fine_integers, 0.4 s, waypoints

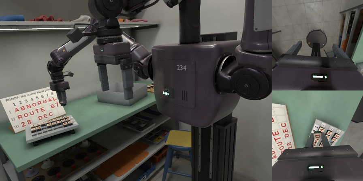R 365 -662 152, 0 0 -100, -39 92 0, 26. L 374 7 344, 0 0 -100, 0 -100 0, 110. Base. Camera 598 414 469, -56 -78 -27, -80 59 -8
36543,-66218,15233,6298,-30754,19,2554,37436,656,34360,-31393,3,28,11000,0,0,0

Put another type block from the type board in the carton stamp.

43616,-57059,13457,108,-31436,61,1898,37489,716,34345,-31392,0,24,11000,4,-18,-2
